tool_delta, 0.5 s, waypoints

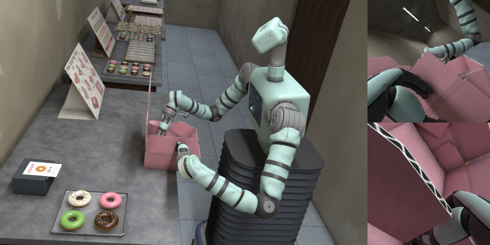R -5 860 1436, -25 97 6, -26 0 -97, 0, tips 13 29 105, 18 39 104, 4 40 104. L 83 779 1173, -15 80 59, 15 61 -78, 46, tips 13 -10 104, 18 -67 105, 3 -69 105. Base. Camera 1676, 6 47 88, 99 -13 0

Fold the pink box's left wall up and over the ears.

R500499508500500500501t502518494i498491496m499498498 L470473537464495517502t500500500i500496500m500501500 B500500500
